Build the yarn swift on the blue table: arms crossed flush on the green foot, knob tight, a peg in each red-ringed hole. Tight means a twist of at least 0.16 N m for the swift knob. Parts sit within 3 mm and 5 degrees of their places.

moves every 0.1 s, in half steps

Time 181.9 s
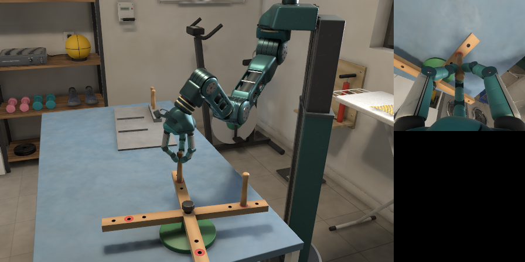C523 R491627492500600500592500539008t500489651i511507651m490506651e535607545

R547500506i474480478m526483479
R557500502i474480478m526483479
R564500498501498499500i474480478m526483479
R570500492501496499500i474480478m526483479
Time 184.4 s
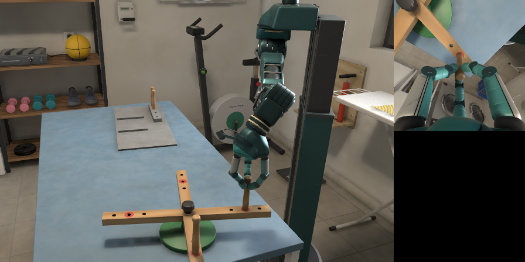C523 R537627457499600501590500544008t500488651i511507651m490506651e563589527

Rt500499500i500500501m500500501
Rt500499500i501500500m499500500
Rt500499499i501501499m499501499
Rt500499499i501501499m499501499
Rt500496499i503502499m496502499
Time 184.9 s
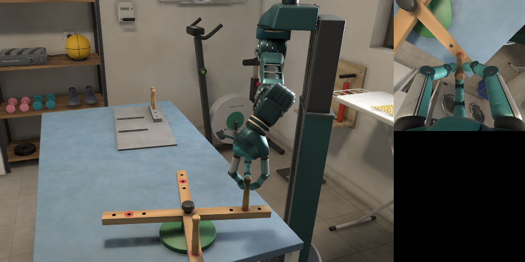C523 R537627457499600501590500544013t500486651i514508651m488507651e563589527

Rt500490501i508505501m491505501
Ri507504501
hold
R500498500t500498501
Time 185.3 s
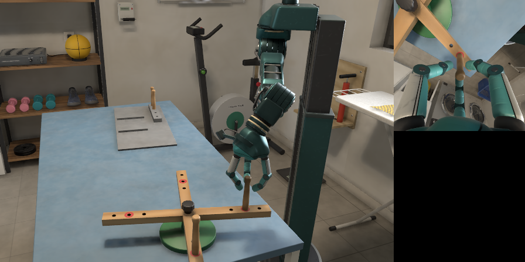C523 R537627457499600501590500544031t500476652i520512652m480512652e563589527

R500488500
R499472501i500500501
R497444503
R493422507499502499500
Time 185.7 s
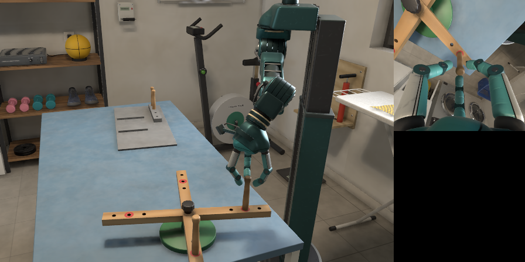C523 R537621457499600501590500544032t500476652i521512653m479512652e562586526

R467438526499506499500
R432476550500510500500
R410502565503512500500
R405510568501514499500
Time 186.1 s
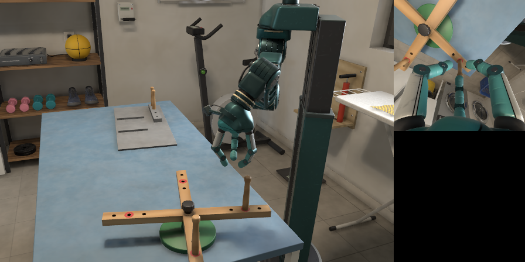C523 R525613466500600500592500538032t500476652i521512653m479512652e555589528

R407510568500514500500
R410508568501516501500
R412508567501516501500
R410508565500516500500
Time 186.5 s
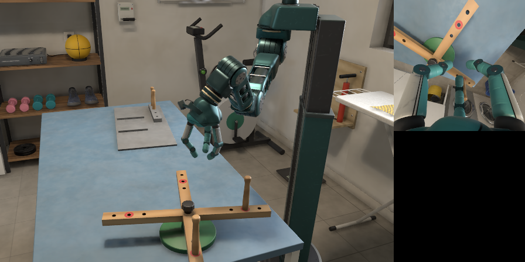C523 R505615481499600500596500527032t500476652i521512653m479512652e543596535

R409508567500516500500
R409510570501516499500
R413508574501516499500
R420506578501516501500
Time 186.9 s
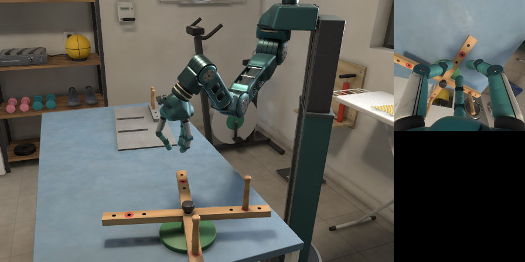C523 R486617496501600500599499515032t500476652i521512653m479512652e532599542

R430504586501514501500
R438504592500514500500
R443502597500514500500
R453502602500516500500
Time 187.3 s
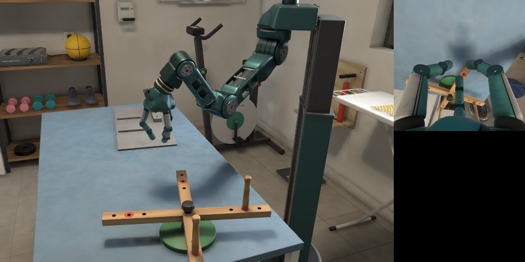C523 R472618515500600500600500505032t500476652i521512653m479512652e523604552

R457500603501516501500
R459500605501516501500
R459498605500516500500
R459498605501516499500
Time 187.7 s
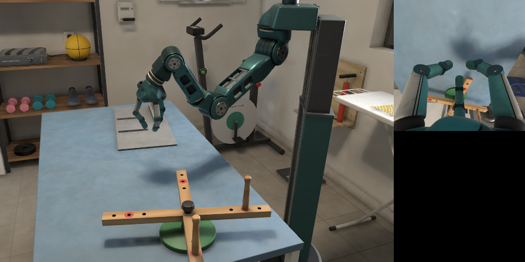C523 R463618538500600500600500493032t500476652i521512653m479512652e516609564

R459500605501516499500
R459502605500516500500
R459500605500516500500
R459498605501518501500
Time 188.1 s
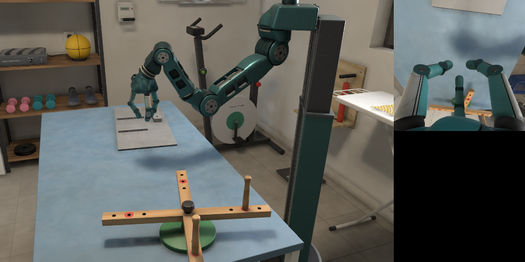C523 R454618560500600499598500481032t500476652i521512653m479512652e509610576

R459498605501518501500
R459500605500516500500
R459500605501516499500
R459500605500518500500
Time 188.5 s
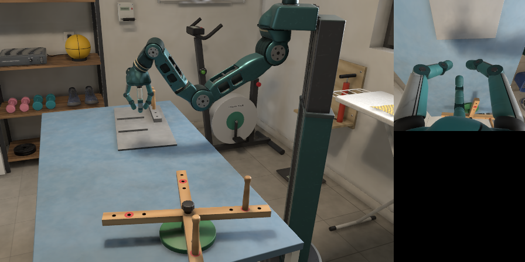C523 R445618583500600500595500468032t500476652i521512653m479512652e504609589

R459500605501516501500
R460500606501516501500
R466500607501516501500
R470500608500514500500
